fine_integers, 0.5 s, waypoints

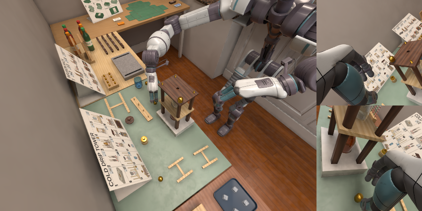R 742 -222 82, 0 0 -100, 63 77 0, 44, tips 22 26 153, 34 90 154, 9 90 155. L 683 196 394, 28 -19 -94, -77 54 -34, 36, tips 21 -30 153, 34 -86 155, 9 -86 154. Base. Camera 1063 317 861, -31 -49 -82, -81 58 -4
74174,-22218,8219,-10586,-29578,-35,4401,2158,2564,15325,3376,9007,15445,917,9002,15453,68326,19592,39443,-13586,26077,-4498,3615,2134,-2977,15308,3400,-8648,15451,928,-8616,15403,0,0,0

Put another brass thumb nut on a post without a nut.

74246,-22325,2022,-10585,-29571,-39,4448,2157,2475,15323,3374,9007,15442,915,8963,15459,68361,19572,39417,-13591,26084,-4500,3654,2157,-2931,15307,3322,-8711,15450,932,-8620,15399,-3,-7,0
